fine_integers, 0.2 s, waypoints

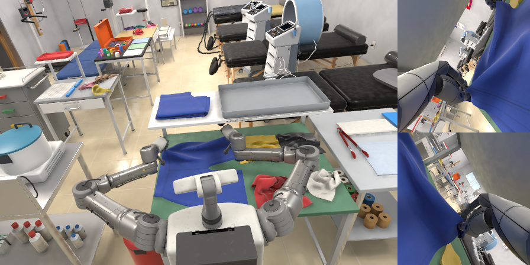R 774 -153 101, 63 -19 -75, 73 47 49, 0, tips 18 49 132, 24 64 134, 4 54 136, -11 54 131. L 737 246 87, 58 15 -80, -72 55 -42, 0, tips 17 -44 134, 24 -60 135, 7 -54 137, -11 -51 131. Base. Camera -486 -1 1028, 82 2 -57, -5 -99 -10
77390,-15318,10081,13192,20520,2462,0,1839,4870,13238,2430,6369,13384,374,5358,13646,-1129,5425,13148,73745,24601,8727,-12314,21881,-2182,0,1747,-4405,13410,2440,-5967,13513,690,-5441,13699,-1106,-5141,13147,0,0,0

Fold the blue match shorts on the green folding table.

74962,-15364,11278,13186,20361,2704,0,2185,7773,11593,2262,4989,12863,561,4038,12913,-1122,5523,13167,72493,24681,9669,-12327,21736,-2457,0,1952,-6032,12800,2290,-5126,13189,619,-4548,13221,-1106,-5159,13155,-7,6,0
